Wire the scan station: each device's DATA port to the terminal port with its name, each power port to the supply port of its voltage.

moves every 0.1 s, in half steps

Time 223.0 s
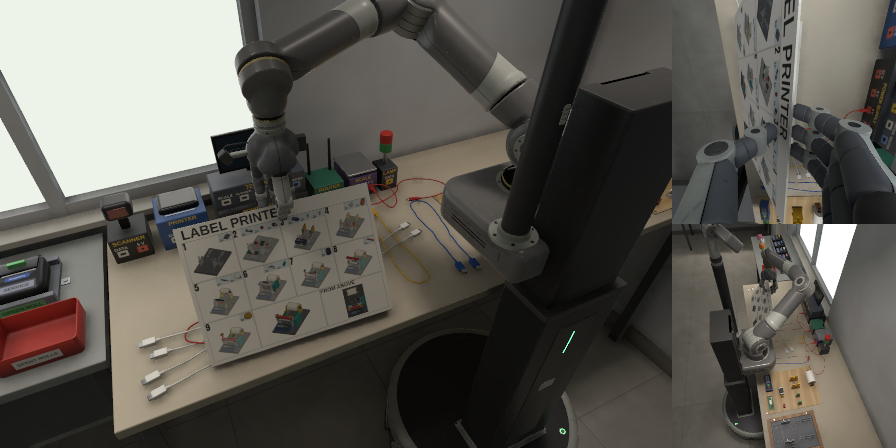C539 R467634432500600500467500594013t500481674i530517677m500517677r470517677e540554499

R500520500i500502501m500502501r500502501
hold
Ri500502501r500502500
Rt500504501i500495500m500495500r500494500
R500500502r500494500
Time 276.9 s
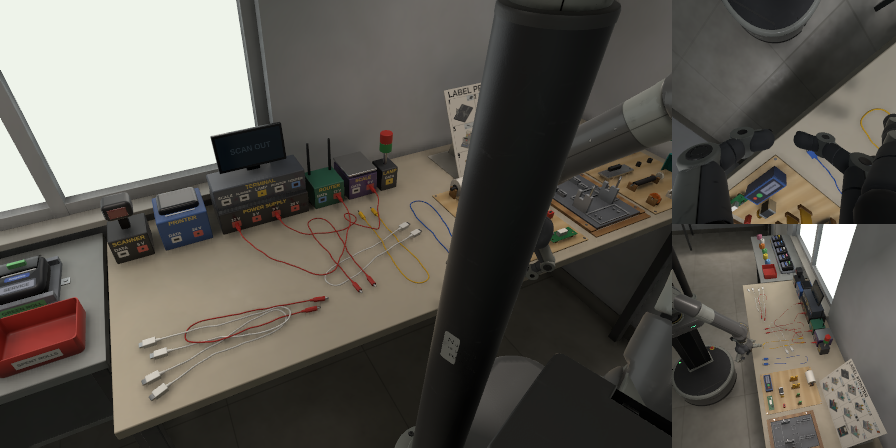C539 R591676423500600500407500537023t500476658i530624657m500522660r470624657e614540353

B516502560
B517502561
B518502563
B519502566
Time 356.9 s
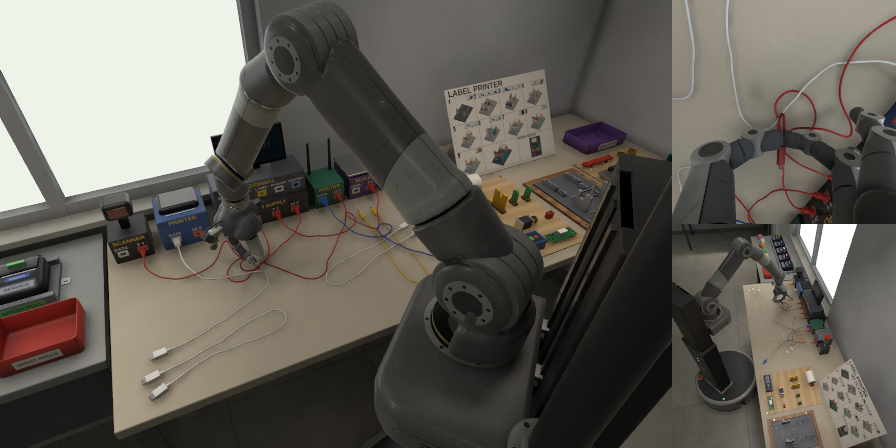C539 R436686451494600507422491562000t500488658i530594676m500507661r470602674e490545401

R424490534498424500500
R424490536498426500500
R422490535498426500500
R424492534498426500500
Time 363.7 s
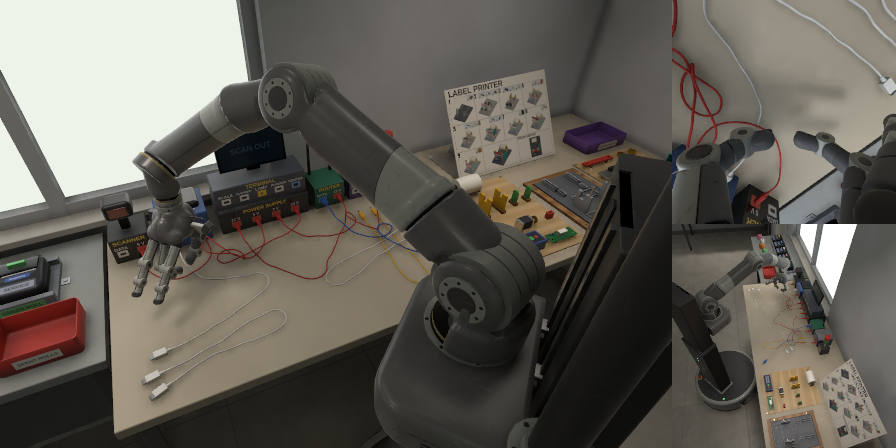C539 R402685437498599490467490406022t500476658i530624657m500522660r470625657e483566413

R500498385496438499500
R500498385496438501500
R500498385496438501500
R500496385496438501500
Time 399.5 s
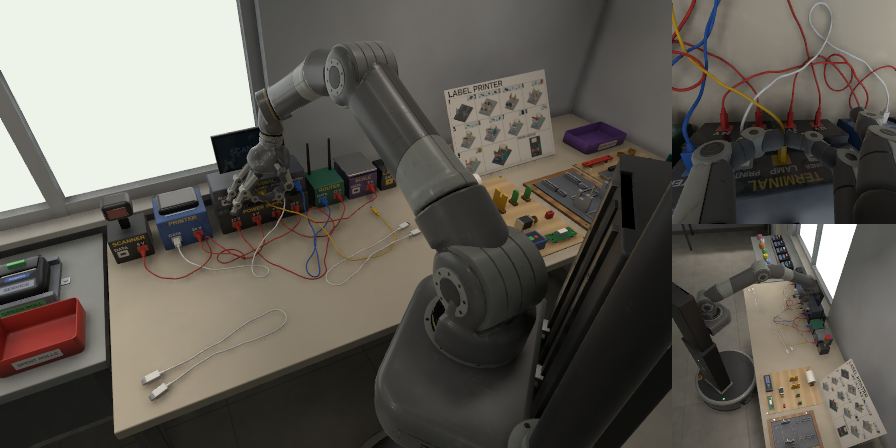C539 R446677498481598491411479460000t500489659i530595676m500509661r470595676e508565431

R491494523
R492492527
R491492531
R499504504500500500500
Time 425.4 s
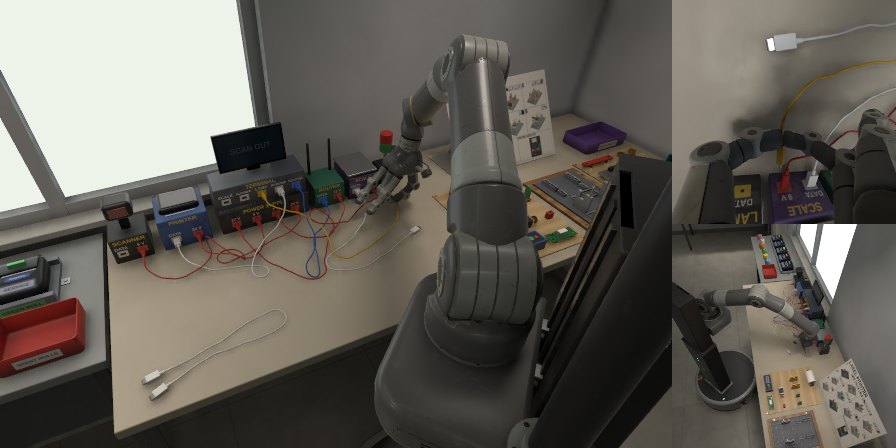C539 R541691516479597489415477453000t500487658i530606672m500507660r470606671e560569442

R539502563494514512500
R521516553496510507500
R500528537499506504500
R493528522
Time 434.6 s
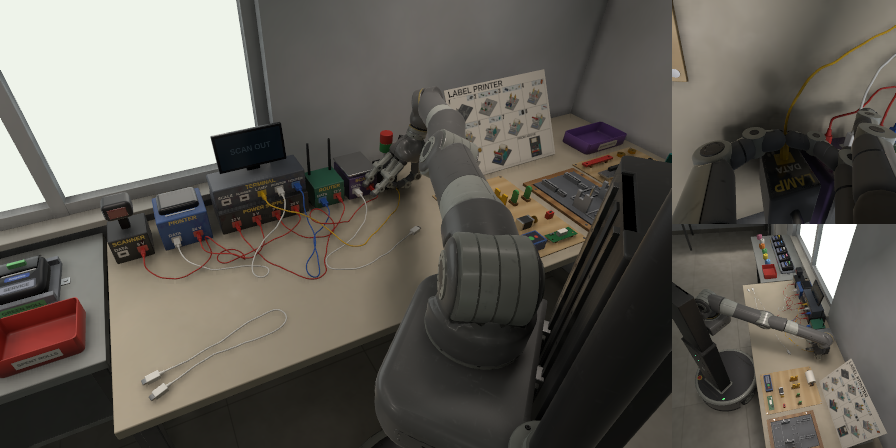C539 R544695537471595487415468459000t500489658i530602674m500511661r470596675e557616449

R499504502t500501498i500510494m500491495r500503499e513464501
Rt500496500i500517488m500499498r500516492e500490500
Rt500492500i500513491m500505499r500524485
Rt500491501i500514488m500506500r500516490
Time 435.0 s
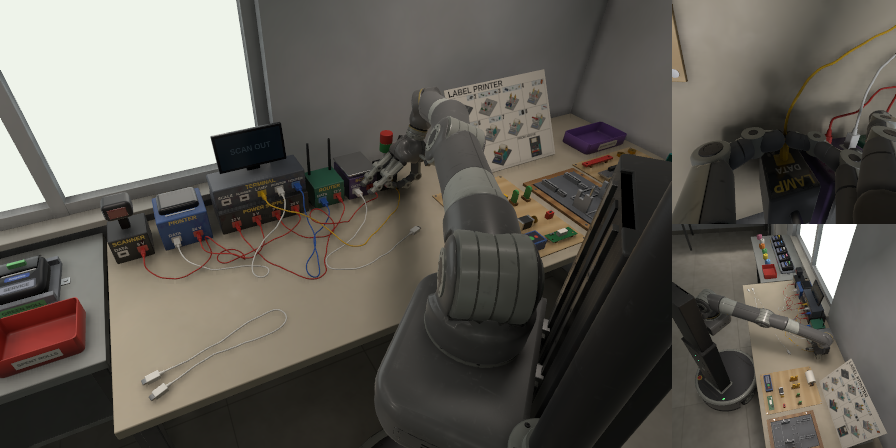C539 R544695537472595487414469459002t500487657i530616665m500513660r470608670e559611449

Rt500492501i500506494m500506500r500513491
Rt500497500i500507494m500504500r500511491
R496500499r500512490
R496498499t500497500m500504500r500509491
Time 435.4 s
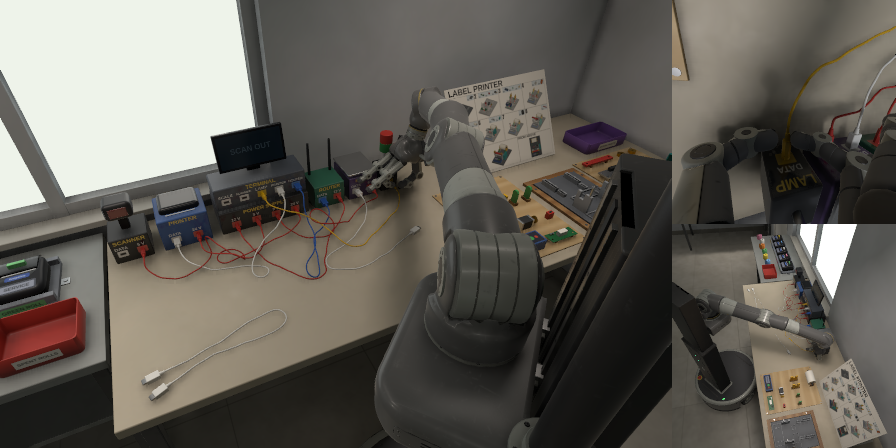C539 R544695537472595487414469459015t500481657i530625657m500519660r470622660e558611449

R499486494500504500500t500495500r500510491
R503470487500506500500r500509491
R506460482500508500500r500506493
R507472476500512498500r500498502
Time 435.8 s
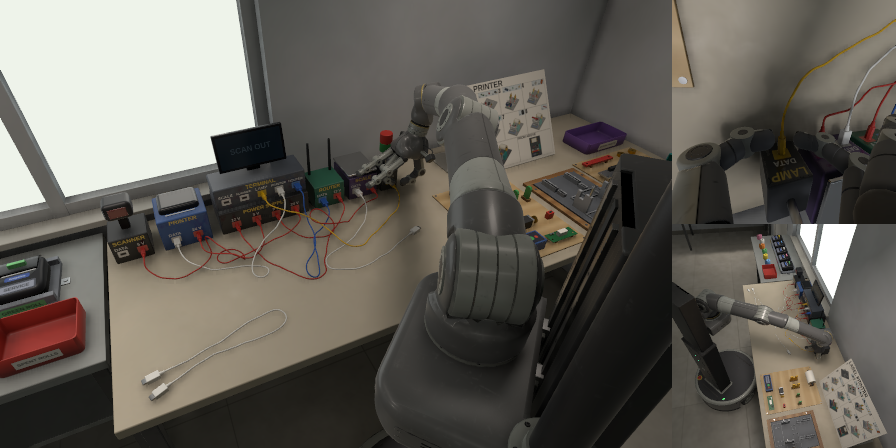C539 R544690535472595488413469462022t500476657i530625657m500522660r470631651e564597448

R505482468499520496500r500494506
R505486460499526496500
R505486458499528496500
R504488456499530496500
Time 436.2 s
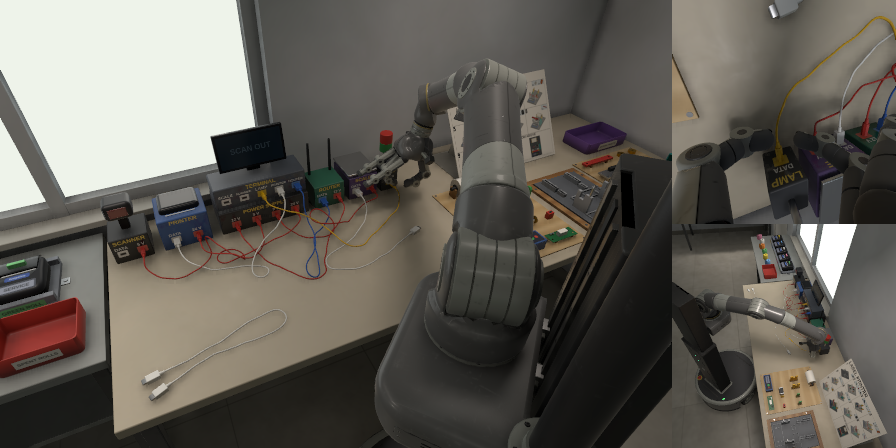C539 R545687527473596493406472479023t500476657i530625657m500522660r470625656e570578443

R503492444499538494500
R504496431497546495500
R505496423497548495500
R507496414498556492500
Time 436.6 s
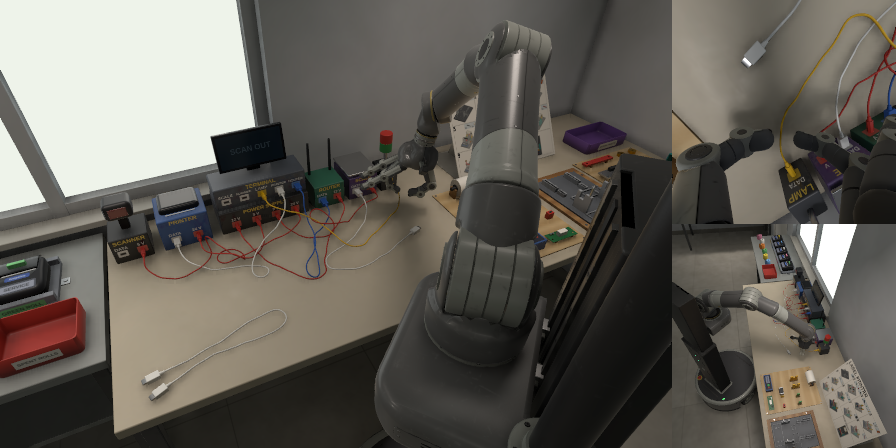C539 R546685513476597501404476511023t500476657i530625657m500522660r470625656e572559434

R507494406498564490500
R505494396497568488500
R506496392495572489500
R505510417496560491500
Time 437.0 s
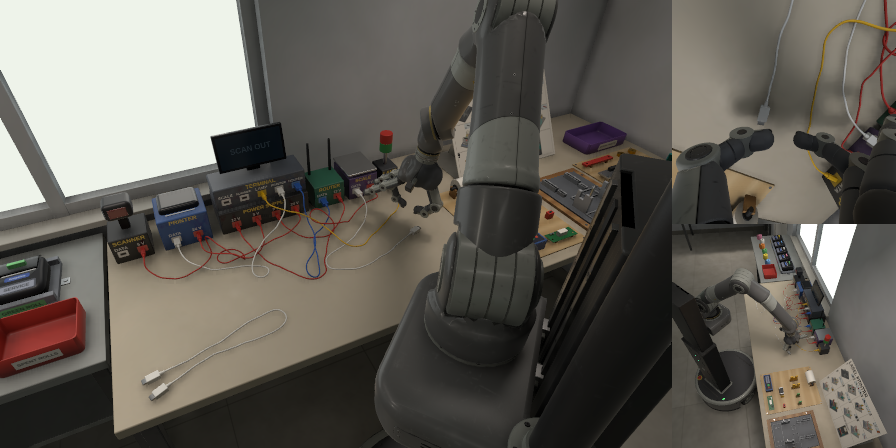C539 R548684491487599510421483559023t500476657i530625657m500522660r470625656e563540422

R504530454497540495500
R500530484497520497500
R499514496498506499500
R499502496
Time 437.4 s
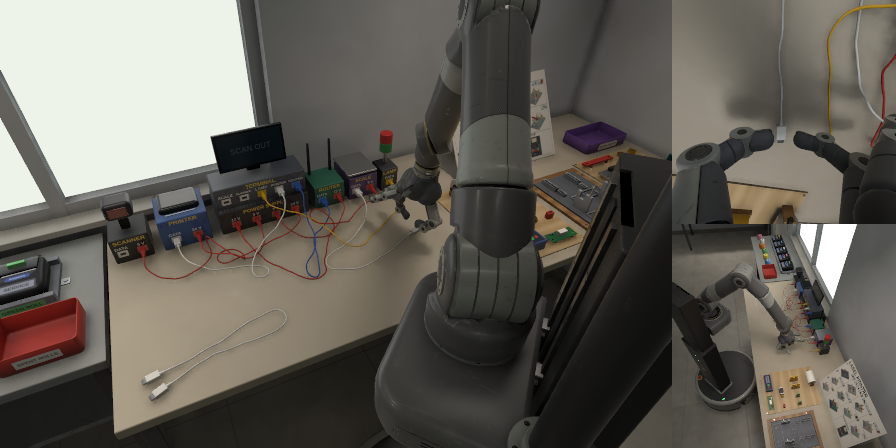C539 R548689485491599510434486574023t500476657i530625657m500522660r470625657e558539422

hold
R500500500500500500500
hold
R498506500t500501500m500499500
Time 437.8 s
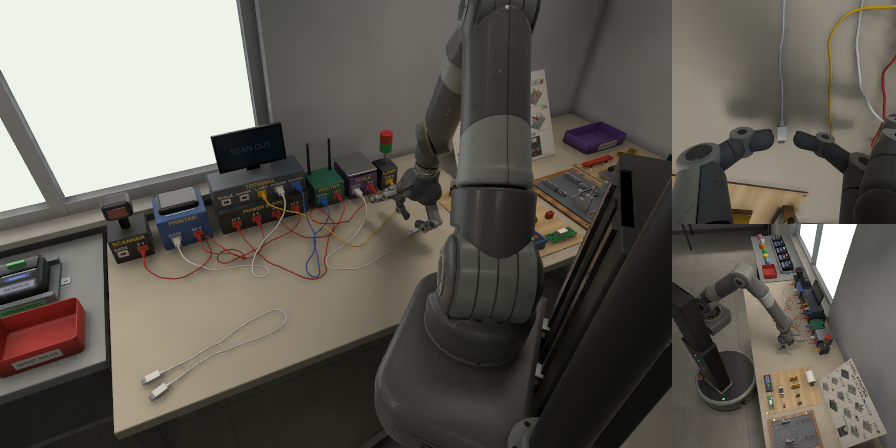C539 R549689485491599510434486574023t500476657i530625657m500522660r470625657e558539422

R496528501500498500500t500503499i500498502m500496498r500497503
R497546503500496500500t500500501i500499500m500499500r500499500
R497542503t500502500i500499501m500498499r500498501
R496532501t500499501i500501499m500501501r500501499
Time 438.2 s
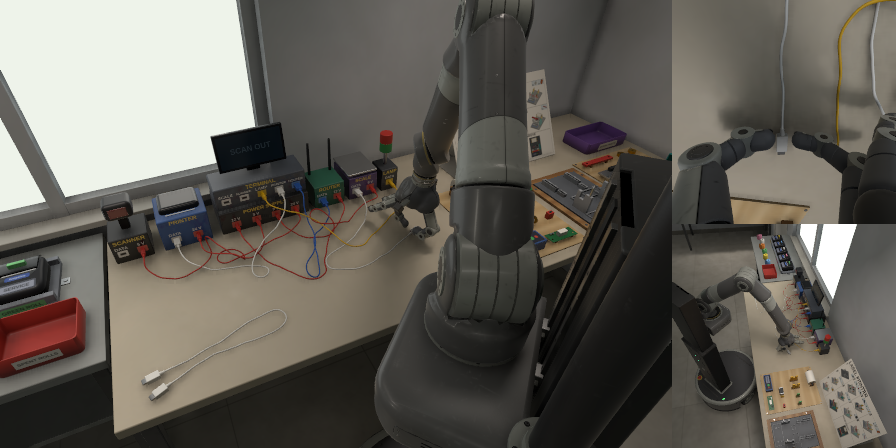C539 R548697486491599510433487573020t500477658i530622660m500520659r470621660e558544427

R496526501t500502499i500502498m500497499r500502498
R499520502t500501500i500503498m500500501r500505496
R500510502i500502498m500499500
R500502500m500500501
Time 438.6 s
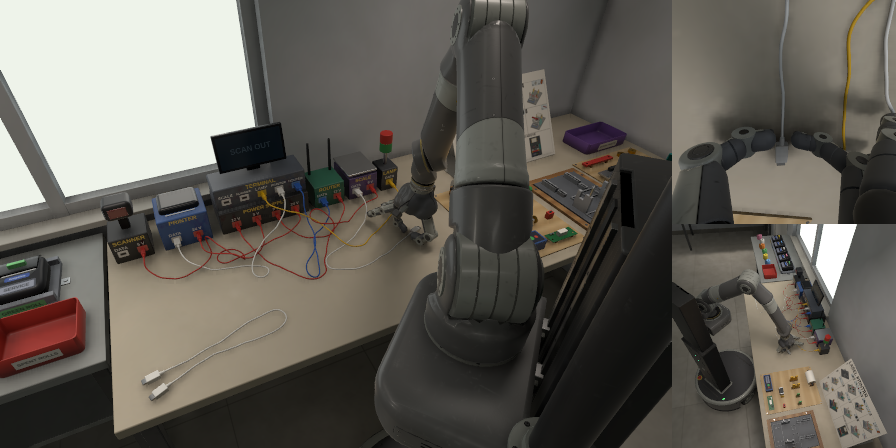C539 R547701486491599510433487573017t500478657i530623658m500519660r470622660e558547429

Rt500501500m500498500
Rt500503499i500496503m500495498r500499500
Rt500505498i500493506m500492496r500495504
Rt500505498i500492506m500493496r500492507
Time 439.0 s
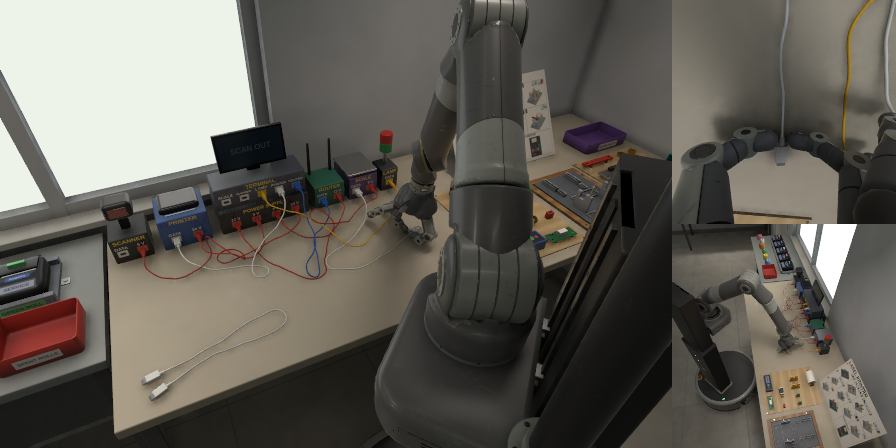C539 R547701486491599510433486573009t500481656i530619661m500513657r470617664e558547429

Rt500504499i500492506m500495498r500493505
Rt500498502i500499501m500504504r500499501
Rt500502502i500509493m500500504r500511490
Rt500503502m500499503
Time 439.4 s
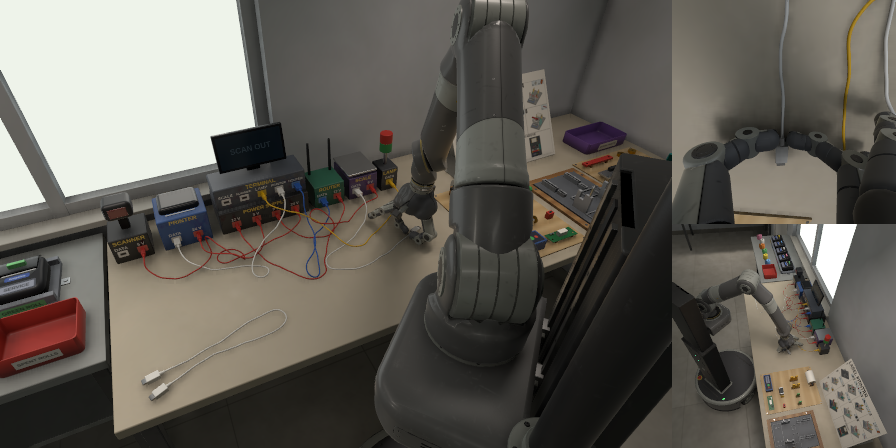C539 R547701486491599510433486573007t500483657i530620661m500513660r470618663e558547429

Rt500505501m500496501
Rt500505500m500495500
Rt500505500m500496500r500502499
Rt500504500
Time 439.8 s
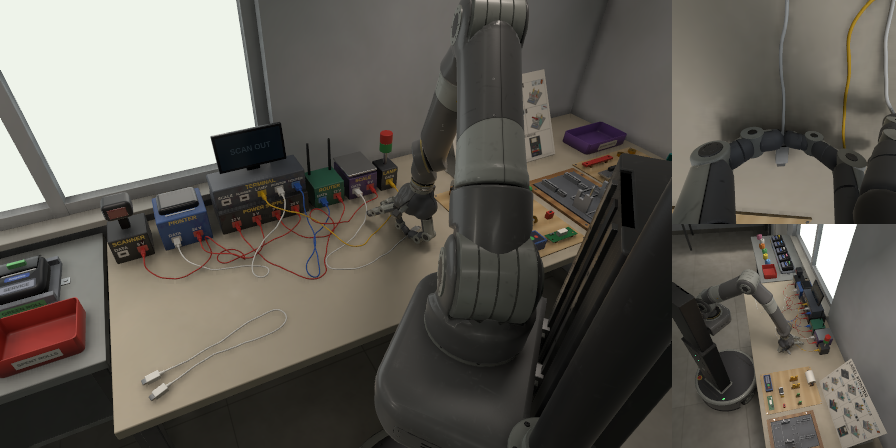C539 R547701486491599510433486573000t500488658i530624657m500509660r470626656e558547429

Rt500500499m500498498r500499501
Rt500501498i500498502m500495497r500496503
Ri500494505r500494505
Rt500503498i500492506m500494497r500492506
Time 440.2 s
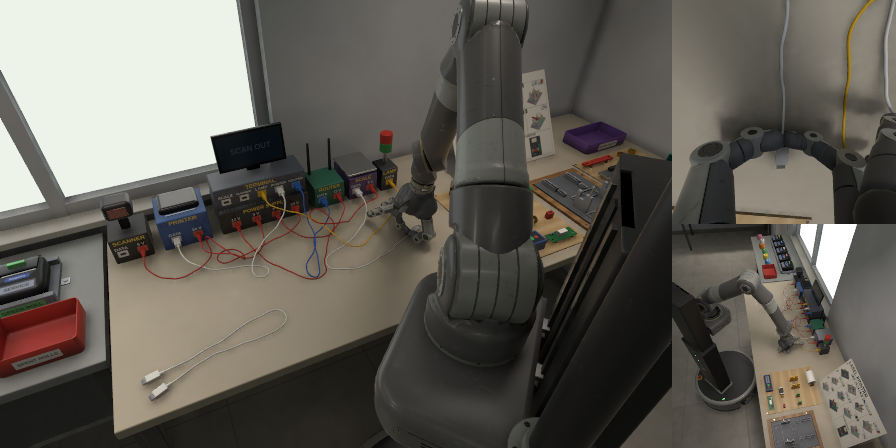C539 R547701486491599510433486573000t500487658i530621660m500508660r470621660e558547429

R498478500500498500500t500504498i500492506m500493496r500492506
R496448499500496500500i500492506r500492506
R475432498500488500500t500505497i500492505m500492495r500492505
R447430494500480502500i500492505r500492505
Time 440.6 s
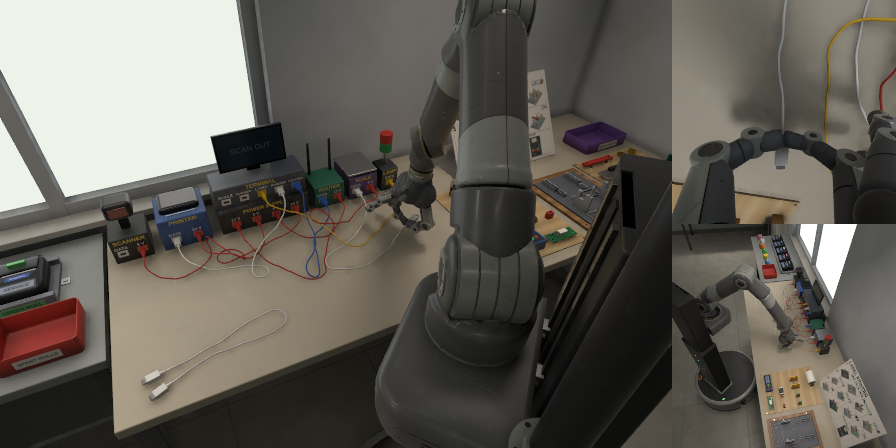C539 R543690485490599510428486568000t500488657i530610668m500508660r470611667e557541424

R427432494499474502500i500492505r500492505
R421434496498472500500i500492505r500492505
R417434495500472500500i500492505r500492504
R417436495500470502500i500492504r500492504
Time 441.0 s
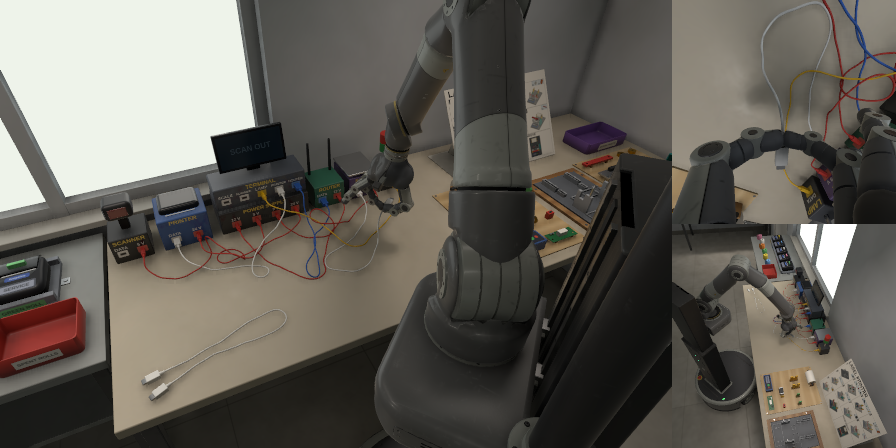C539 R525675484487599508415485551000t500488657i530601673m500508660r470601673e551533417

R412444494500470502500i500494503r500493504
R410452494500470500500
R404464494498472500500i500497501r500496502
R398476493499472502500
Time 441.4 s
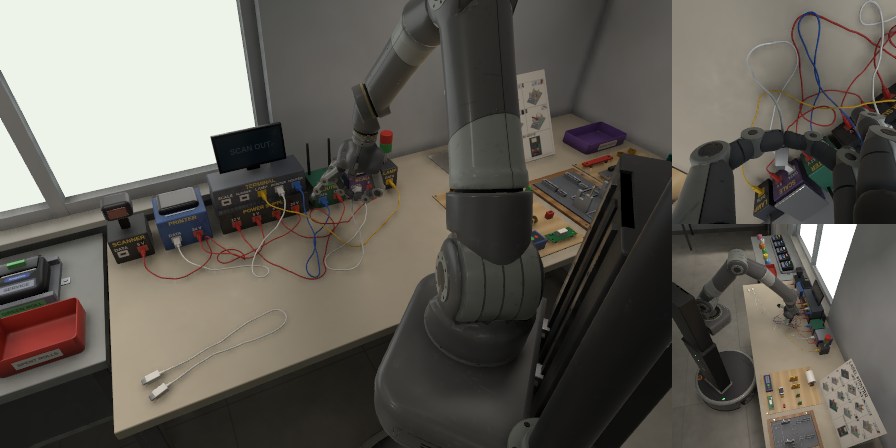C539 R505665483486599504406485531000t500488657i530596676m500508660r470595676e545530413

R398490493500472502500
R396498494500472502500
R396502494500472502500
R395504492500474502500
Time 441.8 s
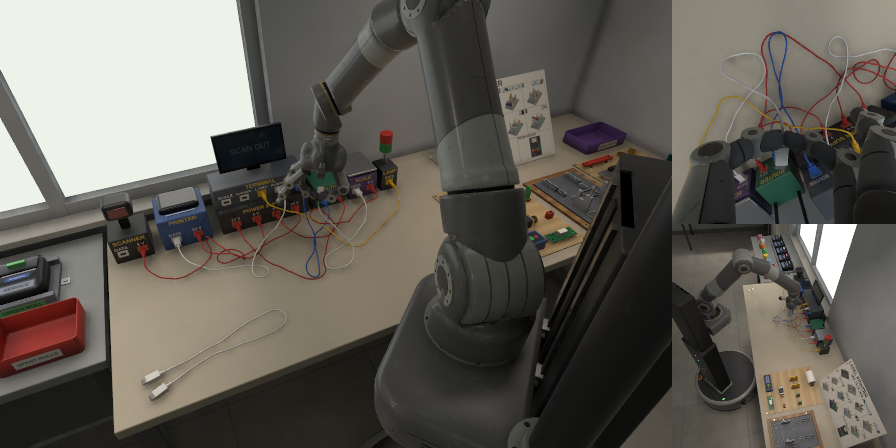C539 R481665481484599501402484509000t500488657i530595676m500508660r470594676e536534416

R397506491500474502500
R395506492500472502500
R396504494500472502500
R396504494500474502500
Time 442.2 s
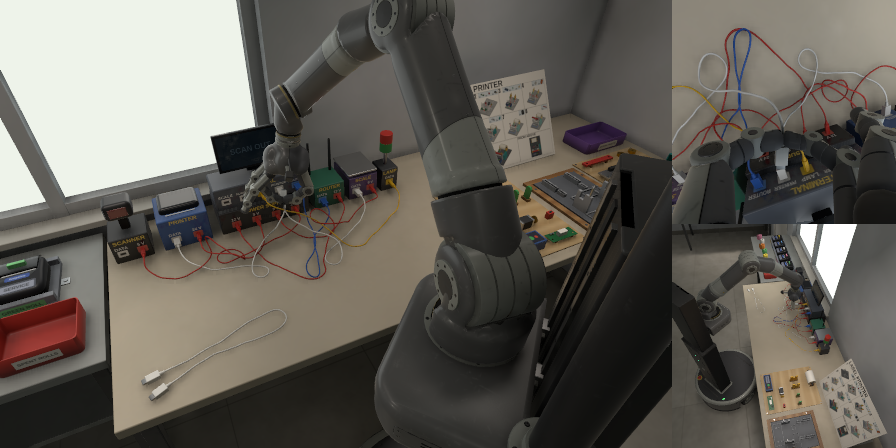C539 R458666480483599498402483488000t500488657i530595676m500508660r470594676e526541421

R396504494500474502500
R396504494500472502500
R396508494500472502500
R400512495500474502500
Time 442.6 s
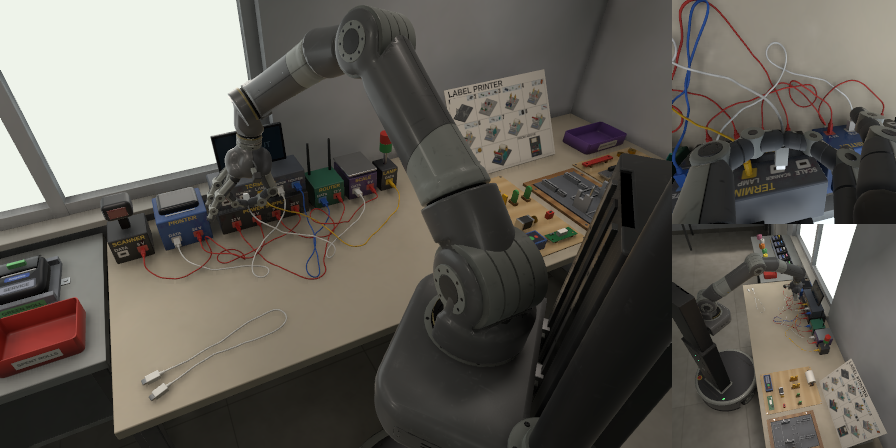C539 R435668478484598493407483468000t500488657i530595676m500508660r470594676e513551425

R422524502500478502500
R453536511500488502500
R477544518500494502500
R490546521500496502500
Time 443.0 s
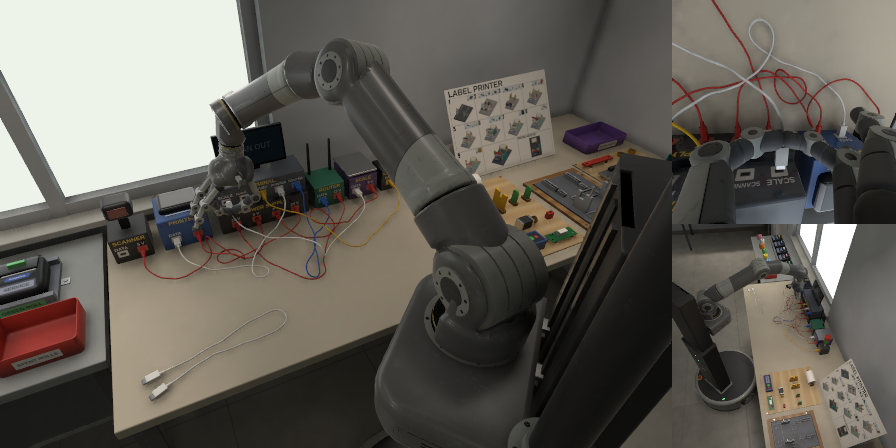C539 R425676481484598491410482459000t500488657i530595676m500508660r470594676e504564428

R495532514
R499512506502498501500
hold
hold
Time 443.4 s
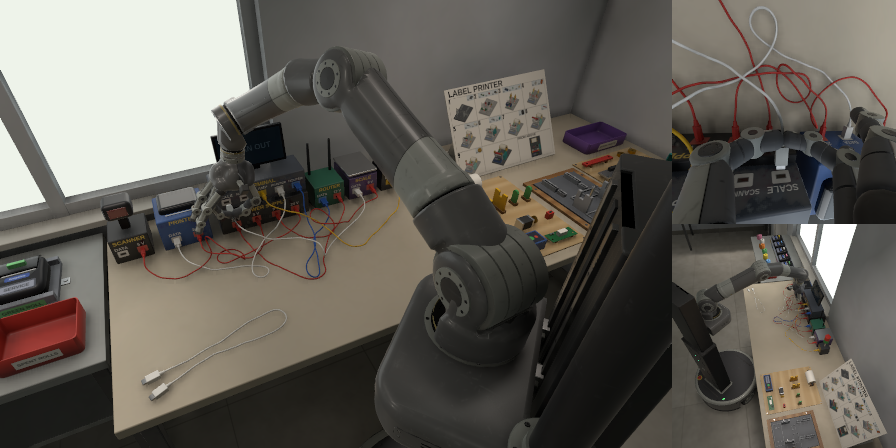C539 R425679482484598492411482458000t500488657i530595676m500508660r470594676e504567430

R500500500
hold
hold
R499496502
R496494507
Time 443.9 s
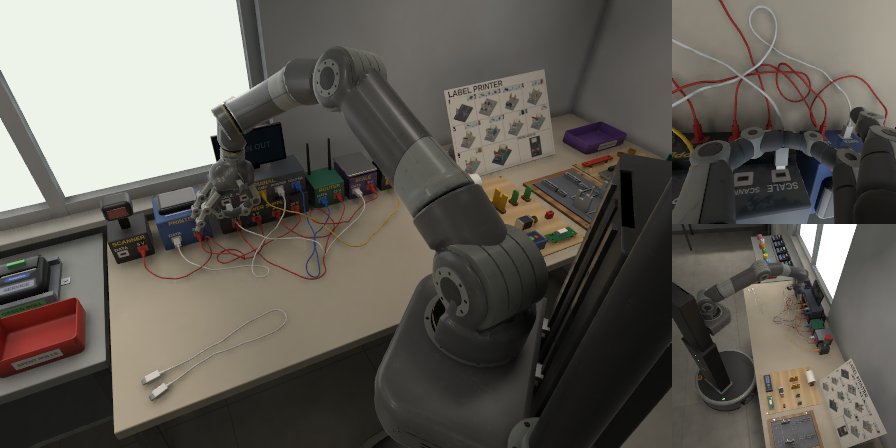C539 R425678483483598492411482458000t500488657i530595676m500508660r470594676e504567430

R496494507
R497496507
R497500507
R496504507
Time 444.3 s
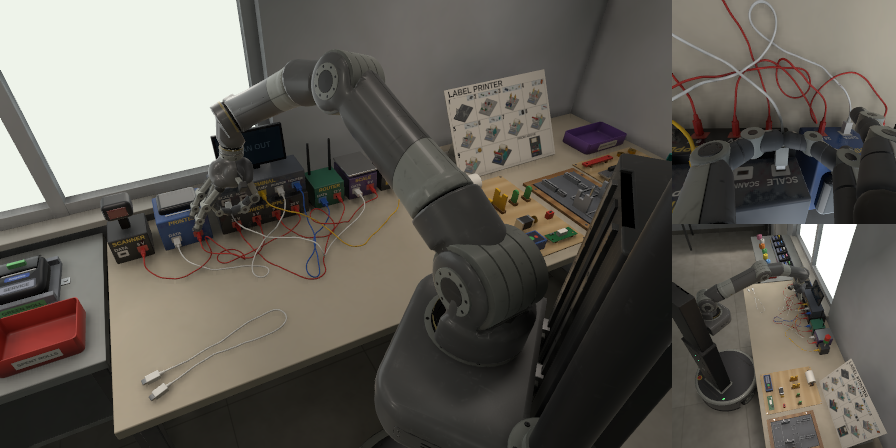C539 R424678484484598492411482458000t500488657i530595676m500508660r470594676e503569430

R495508505
R497506505
R497500507
R497494507
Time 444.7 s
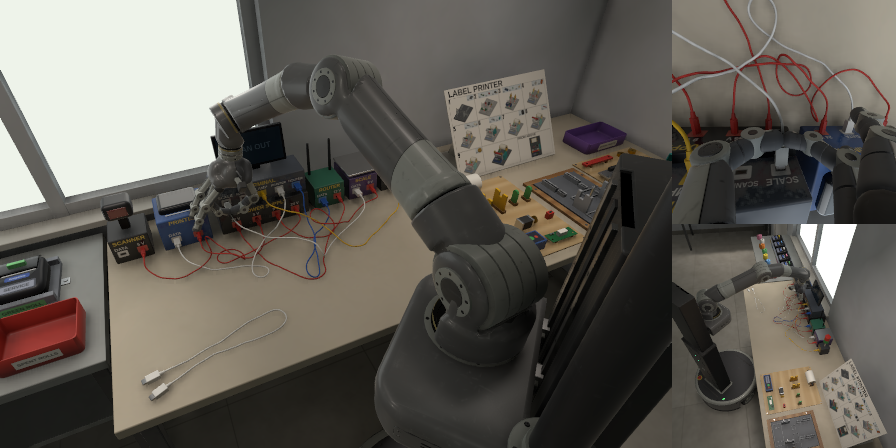C539 R423679485484598492411482458000t500488657i530595676m500508660r470594676e502571431

R497492507500502500500
R498490509500504500500
R498490509
R498490511500504502500
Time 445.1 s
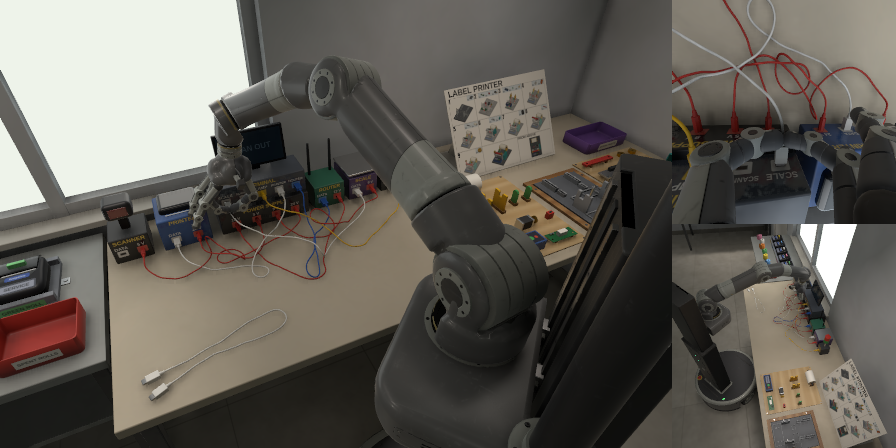C539 R423677486484598492411482459000t500488658i530595676m500508660r470594676e501571430

R499492515
R498492517
R496494517
R494496520
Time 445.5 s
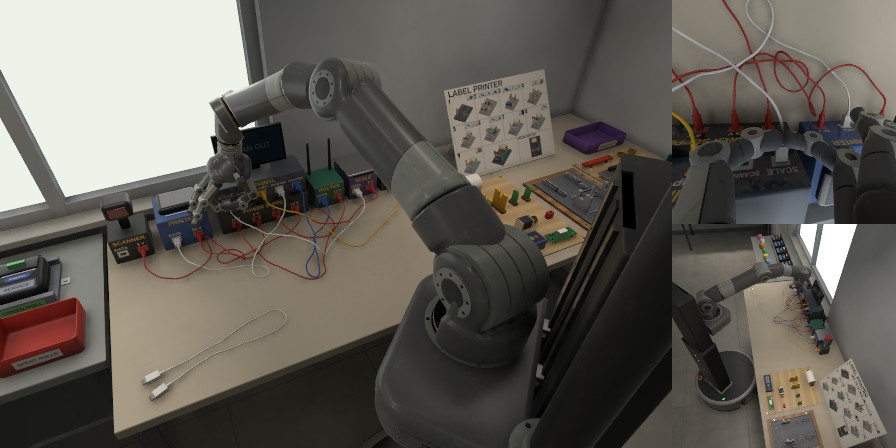C539 R423676487483598492410481460000t500487658i530595676m500508660r470594676e501572431

R493496522
R493498522
R492498520
R494494520
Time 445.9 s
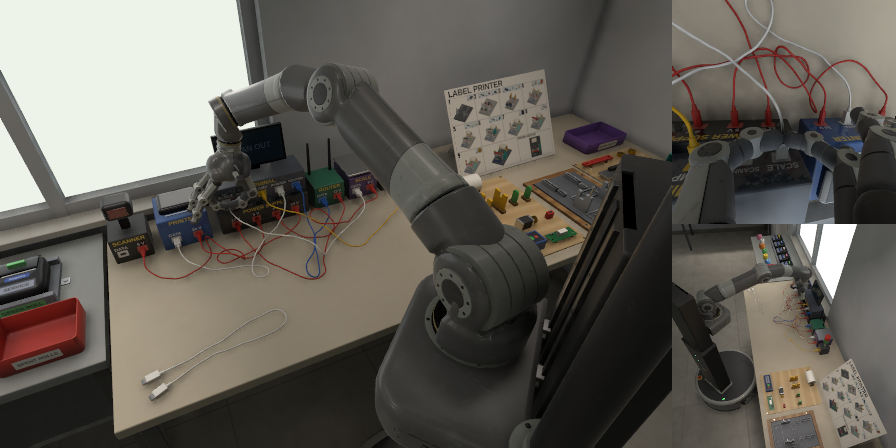C539 R422676489483598491410481461000t500487658i530595676m500509660r470594676e500574431

hold
hold
hold
R500498508
R502500500t500505497m500493496
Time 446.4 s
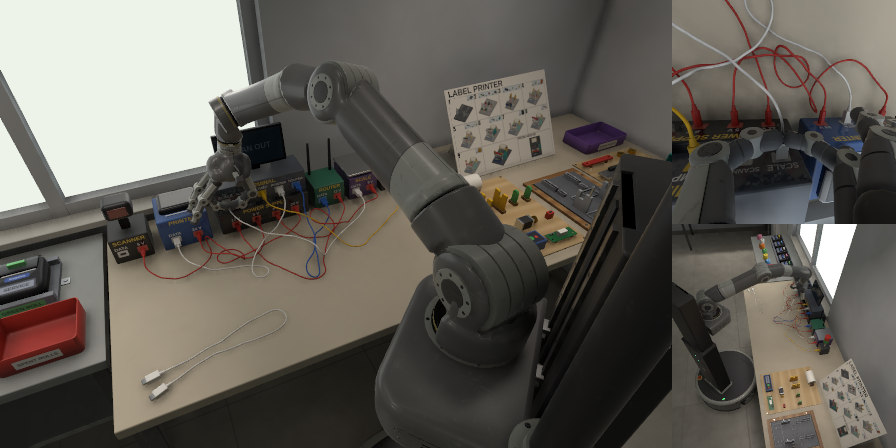C539 R422676489483598492410481461000t500487658i530595676m500509660r470594676e501573431

R501500498t500501499m500497499
R499498496t500499500m500501500
Rt500497500m500502500
Rt500496500m500504500
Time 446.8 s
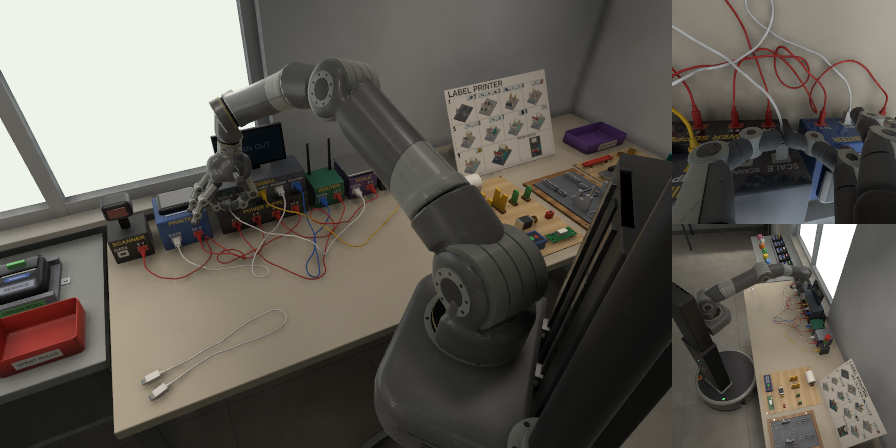C539 R422676488483598492410481460001t500485658i530595676m500510660r470594676e501572431

Rt500495500m500505500
Rt500494500i500514493m500507500r500514493
Rt500496500i500520489r500517491
Rt500499500i500520488r500517490
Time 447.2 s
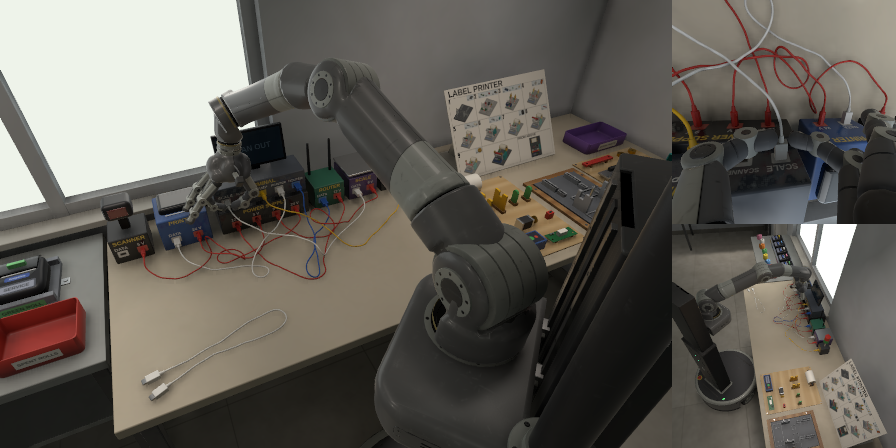C539 R422676488483598492410481460013t500480658i530610668m500516660r470607670e501572431

Ri500516489r500516489
R501496498t500498500i500511491m500504500r500514490
R508480482500498500500t500496500i500507494m500505500r500511492
R516460463500494500500i500504496
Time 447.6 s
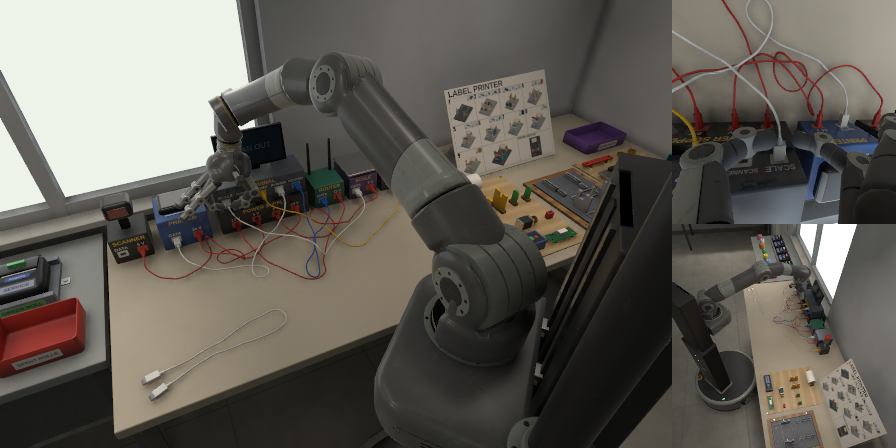C539 R423674485483598492411481459019t500478658i530623659m500520660r470623658e502570430

R520450452500494500500r500502498
R517456449500492498500
R507470433500480498500r500502498
R496482413500466498500r500503497
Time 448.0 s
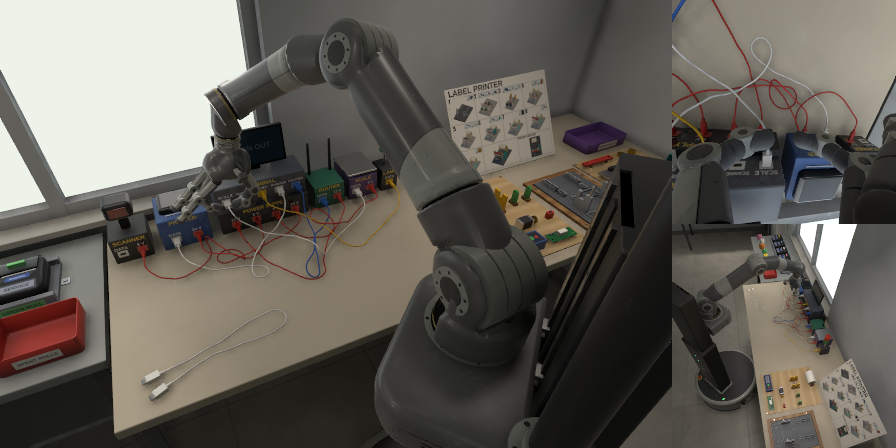C539 R426665471484598491416482448022t500476658i530624657m500522661r470622659e507556425

R485500399502454500500
R475516393502448500500
R471524392500446498500e483500488
R469524392500446498500
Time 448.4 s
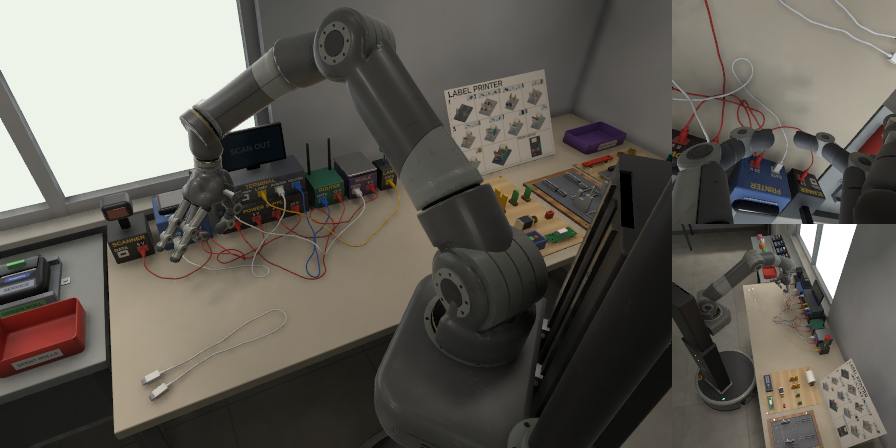C539 R420669448489599487443483420023t500476658i530624657m500522661r470622659e505551420

R472524389500446500500
R470522390500448500500
R470522390502448500500
R470524390502446500500
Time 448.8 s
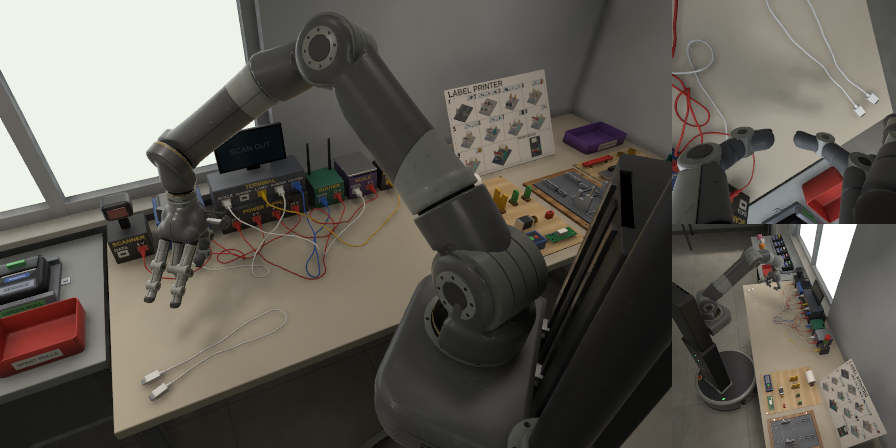C539 R414674423496599485480484403023t500476658i530624657m500522661r470622659e499552416

R473524391500446500500
R472522389500448500500
R473524391501448498500
R472522389502446500500
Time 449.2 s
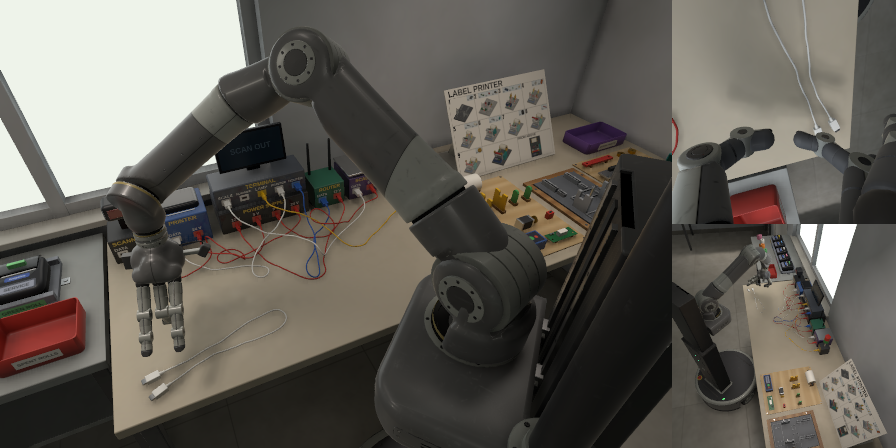C539 R407679399503599485522485403023t500476658i530624657m500522661r470622659e489555409

R470524390500446500500
R474526395500450500500
R481534426502462500500
R489540462502474501500
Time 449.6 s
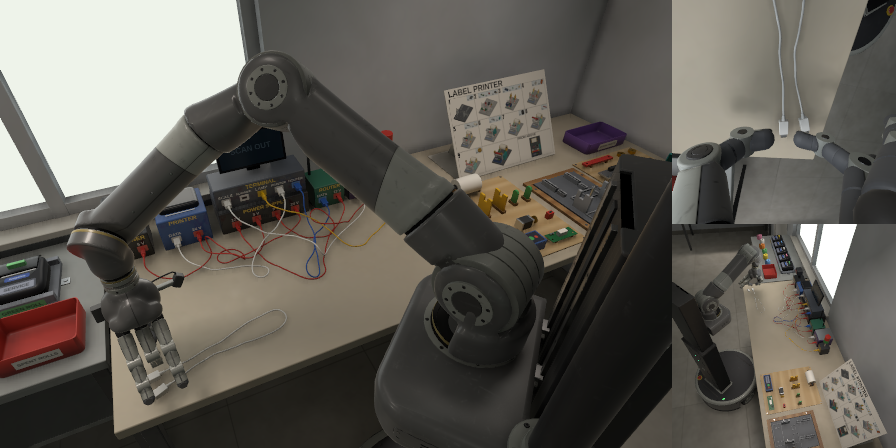C539 R402686380508599489553486416023t500476658i530624657m500522661r470622659e478560402

R497528486
R501508498498498500500
hold
R500500500500500500500
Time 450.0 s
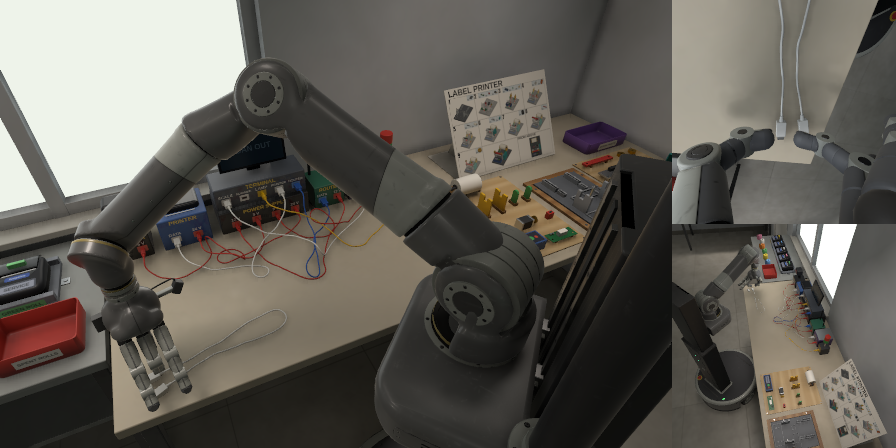C539 R402688379508599488555486418023t500476658i530624657m500522661r470622659e476563401

R500504502t500501499m500499499r500502498
R507524503t500501500r500504496
R511542504t500503500m500497500r500503497
R509546502500498500500t500502499i500499501m500497499r500502498
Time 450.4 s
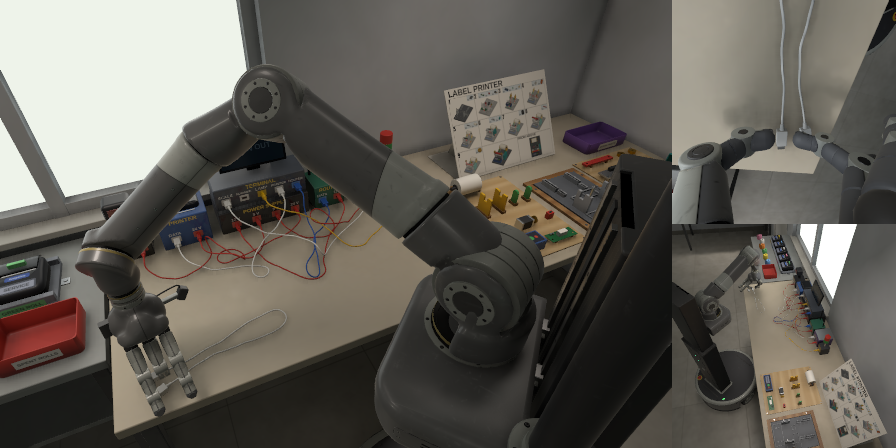C539 R404695379508599488556486418019t500477658i530624657m500520660r470622660e475565402

R506538501t500502500i500501500m500498500r500503497
R504530499t500501499i500499501m500498499r500503497
R503522497t500501500i500501500m500499500e497516507
R501512498i500499501m500497499r500503497
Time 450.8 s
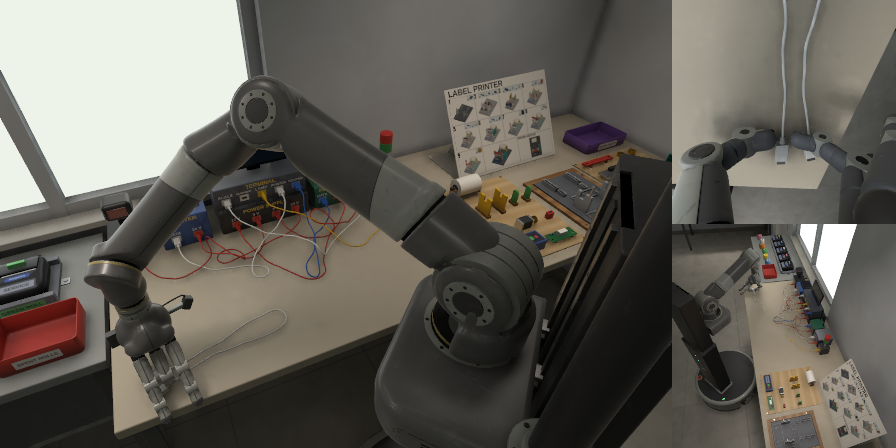C539 R405701379508599488556486418016t500479657i530625657m500518659r470620661e473570403

Rt500499501i500500499m500501501r500504496
R500500500t500500501m500501501r500503497
Rt500505500i500502498m500496501r500505496
Rt500505500
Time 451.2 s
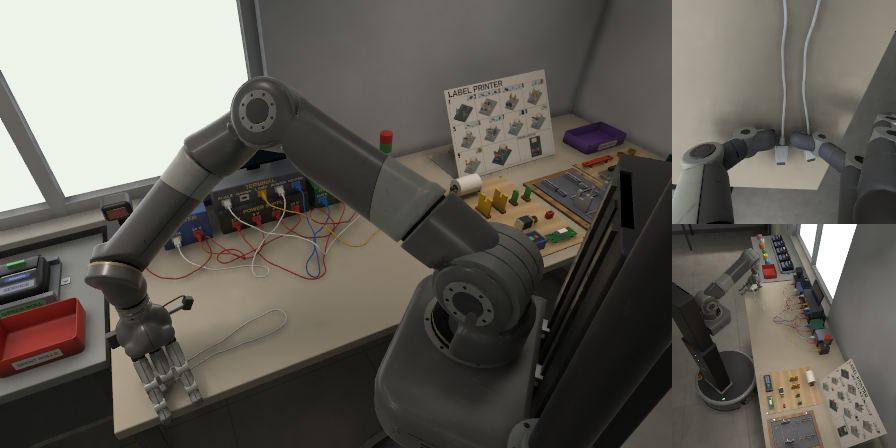C539 R404701379508599489556486418013t500481658i530620661m500517660r470620661e474570403

Rt500505500m500495500
Rt500504500m500495500
Rt500503500m500495500
Rt500503500m500495500
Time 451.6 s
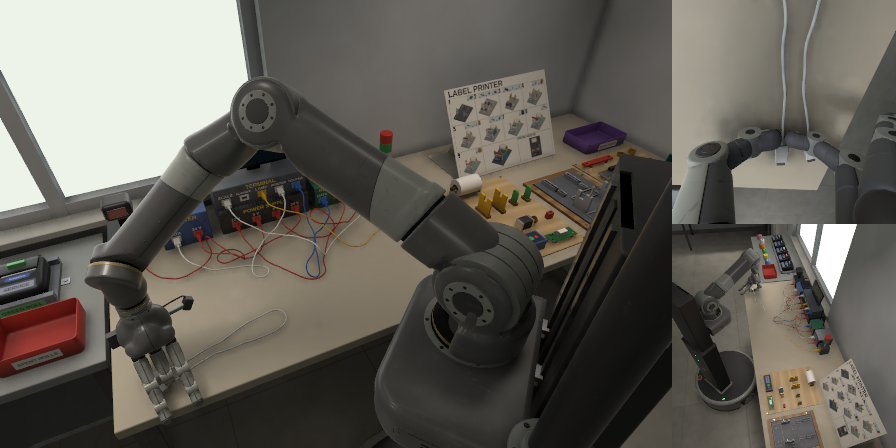C539 R405701379508599489556486418002t500485658i530621660m500511660r470623659e473570403

Rt500504500m500495500
Rt500504500
Rt500500499m500499499
Rt500501498i500502498m500496497r500500499
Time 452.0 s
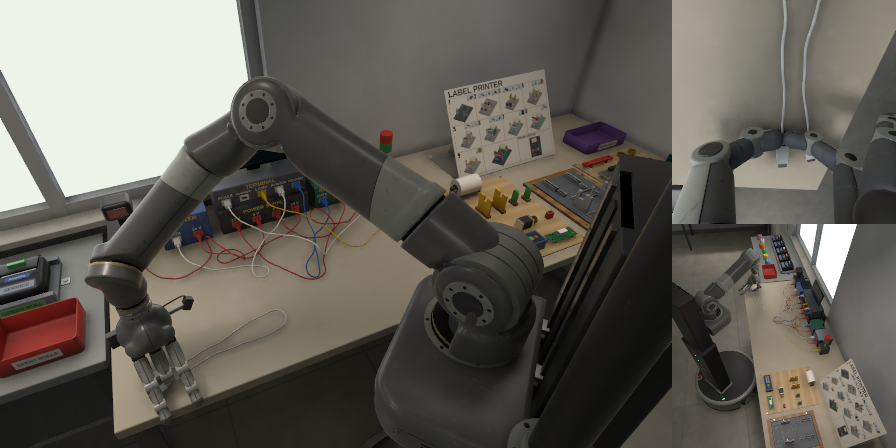C539 R405701379508599489556486418000t500487658i530621660m500508660r470623659e474570403

Rt500501498i500499501m500495496r500498502
Rt500503498i500497502m500494497r500496503
Ri500496503r500496503
R500484502500502500500t500504498i500495504m500493496r500495504
